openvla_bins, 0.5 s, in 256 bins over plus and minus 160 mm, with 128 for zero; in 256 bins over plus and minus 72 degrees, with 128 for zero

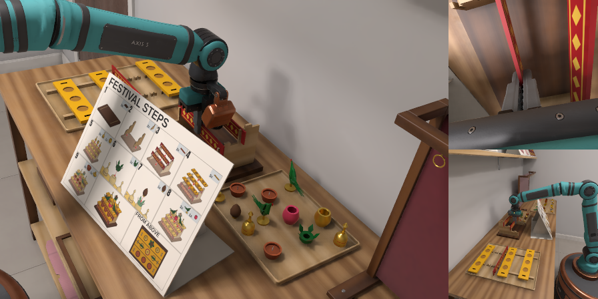R -65 -57 1244, -10 80 59, 85 -24 47, 3. Base. Camera 1543, 10 -80 -59

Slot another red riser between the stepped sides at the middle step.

127 136 133 128 128 128 1 128 128 128
